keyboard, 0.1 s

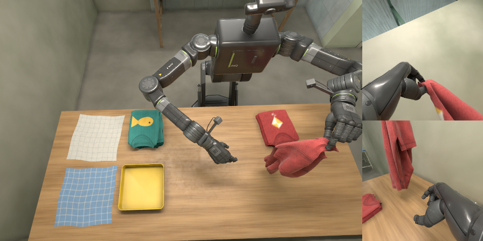R 218 862 238, 59 79 18, 45 -14 -88, 33, tips 15 14 125, 15 79 125, 6 44 74, -10 41 66, -21 39 60. L 428 554 176, -33 55 -77, 22 84 50, 0, tips 16 -39 123, 16 -56 125, 7 -45 63, -10 -43 56, -22 -42 51. Base. Camera 1074, -1 91 42, 100 1 0

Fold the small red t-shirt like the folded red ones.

R> d10 f1 s6 i2 e1 l2 L> r6 w1 j1
